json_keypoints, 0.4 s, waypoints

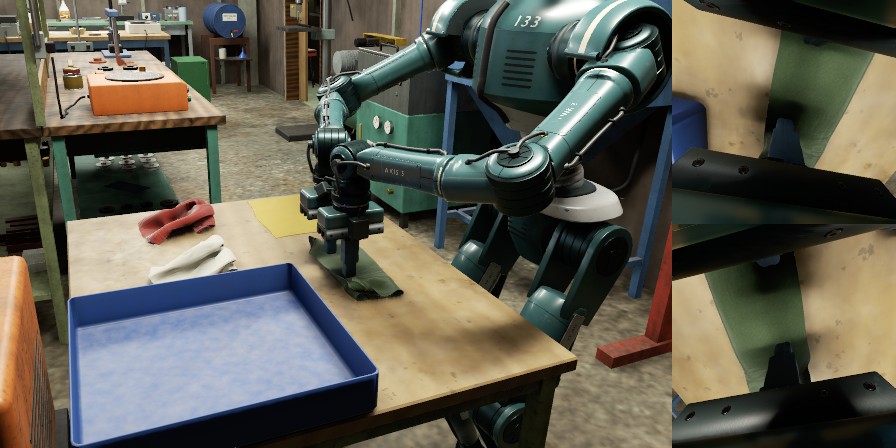R 438 -62 27, -1 -1 -100, 100 1 -1, 0. L 446 46 27, 0 0 -100, -100 2 0, 0. Base. Camera 873 958 518, -37 -85 -37, -92 40 2
{"right": {"points": [438.8, -61.1, 147.1, 428.1, -62.0, 27.2, 448.1, -61.8, 27.1]}, "left": {"points": [445.5, 45.6, 147.1, 435.8, 46.0, 27.1, 455.8, 45.7, 27.2]}, "base": [0.0, 0.0, 0.000]}

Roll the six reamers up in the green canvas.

{"right": {"points": [428.7, -61.0, 144.8, 418.0, -61.9, 24.9, 438.0, -61.7, 24.8]}, "left": {"points": [434.7, 45.9, 144.8, 425.0, 46.3, 24.8, 445.1, 46.0, 24.9]}, "base": [-0.2, 0.1, 0.000]}
